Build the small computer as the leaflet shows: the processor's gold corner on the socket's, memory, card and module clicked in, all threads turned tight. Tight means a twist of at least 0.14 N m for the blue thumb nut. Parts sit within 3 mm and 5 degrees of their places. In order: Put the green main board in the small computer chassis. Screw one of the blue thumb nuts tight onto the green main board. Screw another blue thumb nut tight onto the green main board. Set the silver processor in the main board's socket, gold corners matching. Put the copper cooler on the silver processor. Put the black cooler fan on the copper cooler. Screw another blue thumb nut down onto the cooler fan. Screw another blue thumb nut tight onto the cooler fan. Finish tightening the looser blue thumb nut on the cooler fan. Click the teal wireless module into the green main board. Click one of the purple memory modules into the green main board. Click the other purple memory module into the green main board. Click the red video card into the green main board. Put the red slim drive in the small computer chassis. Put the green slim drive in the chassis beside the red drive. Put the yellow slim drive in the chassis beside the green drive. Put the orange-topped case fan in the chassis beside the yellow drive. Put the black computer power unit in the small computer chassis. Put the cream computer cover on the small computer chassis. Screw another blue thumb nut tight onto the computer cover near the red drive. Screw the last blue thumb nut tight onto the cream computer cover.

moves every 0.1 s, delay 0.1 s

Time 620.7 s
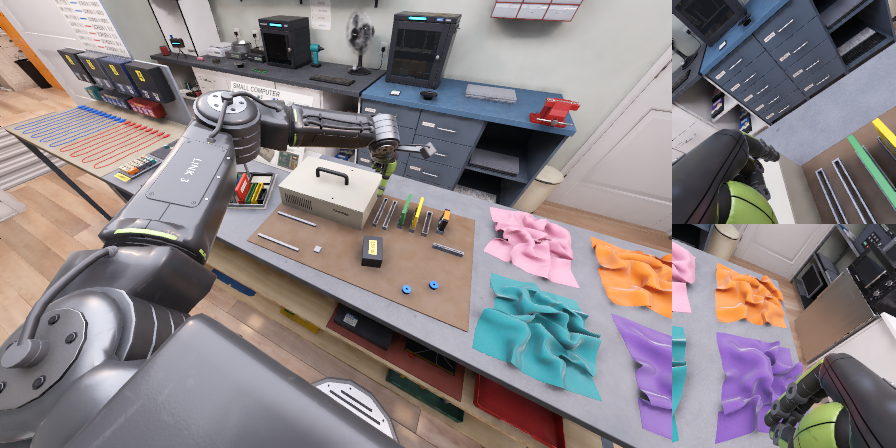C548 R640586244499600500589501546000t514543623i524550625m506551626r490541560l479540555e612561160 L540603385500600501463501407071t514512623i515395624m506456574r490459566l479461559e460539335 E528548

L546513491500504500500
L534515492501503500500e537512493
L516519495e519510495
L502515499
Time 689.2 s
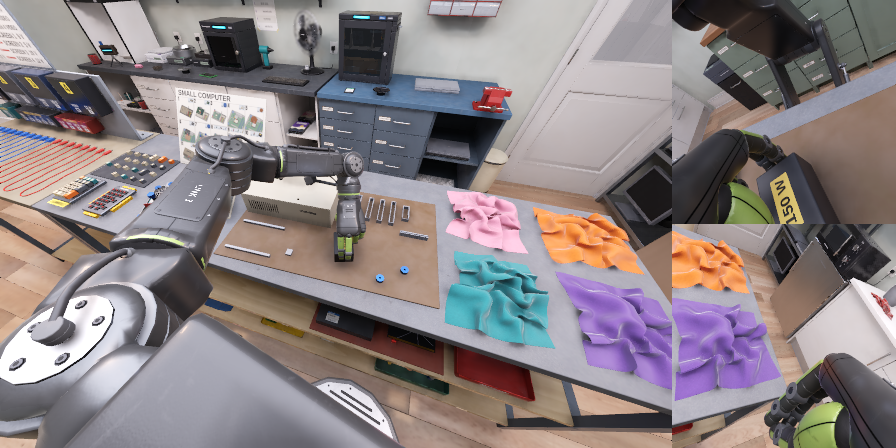C548 R640585244499600500589501546000t514543623i524550625m506551626r490541560l479540555e613561160 L503628347501600501495499600076t515499624i524408625m506407625r490459558l478460553e446555336 E528548

L499485500r500499498l500499499
L498479500
L496468503500496500500
L493459507500492500500e488481500
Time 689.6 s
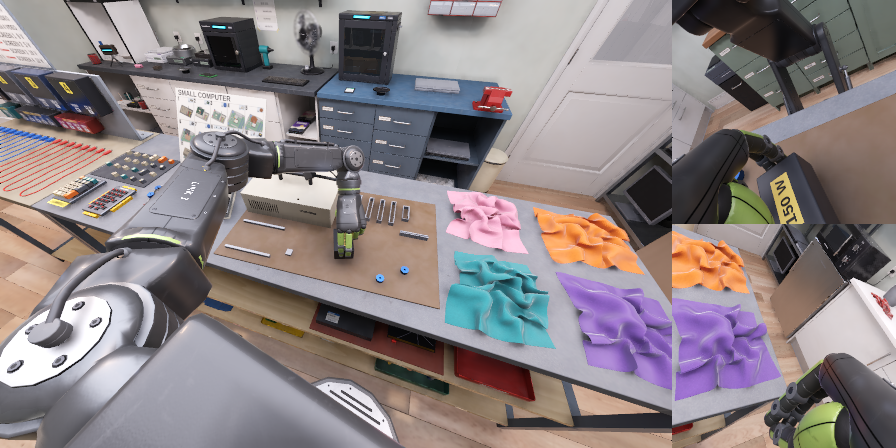C548 R640585244499600500589501546000t514543623i524550625m506551626r490541560l479540555e612561160 L503622347501600501494499600076t515499625i524408625m506407625r490458556l478459551e443552336 E528548

L490454510500489500500e485478498
L489455511500486500500e484479497
L490465510500488500500
L493475508500491500500
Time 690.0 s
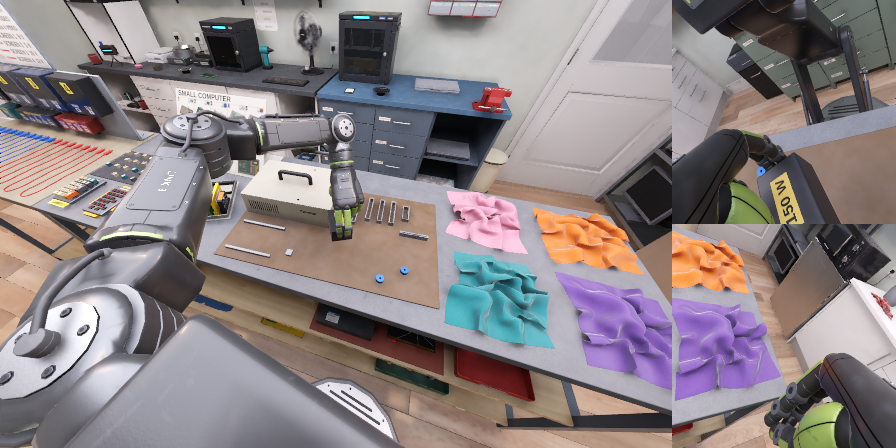C548 R640586244499600500589501546000t514543623i524550625m506551626r490541560l479540555e613561160 L499603352500600501476499597076t515499625i524408625m506407625r490458556l478459551e437543335 E528548

L496486504
hold
L499499499500500500500
hold
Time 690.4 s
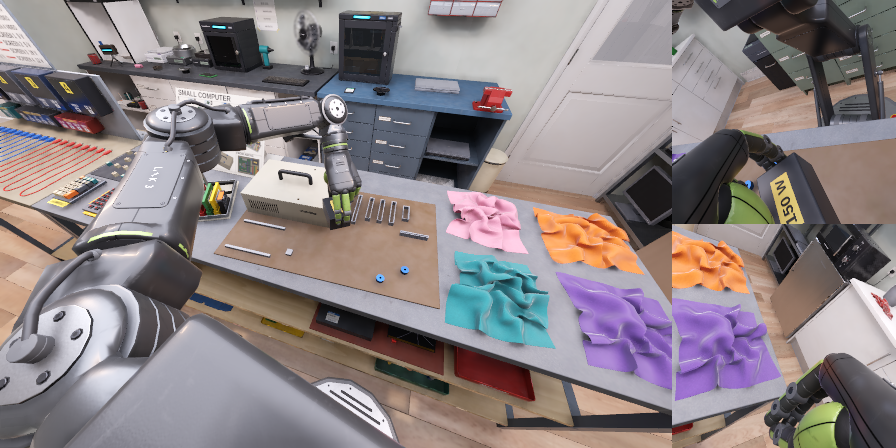C548 R640585244499600500589501546000t514543623i524550625m506551626r490541560l479540555e613561160 L498598354500600501471499596076t515499625i524408625m506407625r490458556l478459551e436542334 E528548

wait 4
L499498499
hold
hold
B500502500
B499509500
